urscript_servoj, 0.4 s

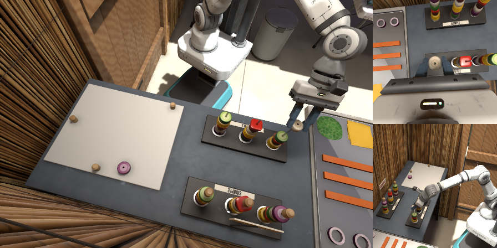R joints -61 25 77 -24 54 -131, 445 550 181, 49 20 -85, 39 -92 0, 34. Torso joints 348. Camera 857 415 665, -39 -22 -89, -60 80 6
servoj([-1.0715, 0.4429, 1.3477, -0.4261, 0.9415, -2.2853])
rq_move(177)
set_torso([0.348])

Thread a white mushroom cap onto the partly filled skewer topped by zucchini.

servoj([-1.0720, 0.4555, 1.4102, -0.4513, 0.8743, -2.2446])
rq_move(182)
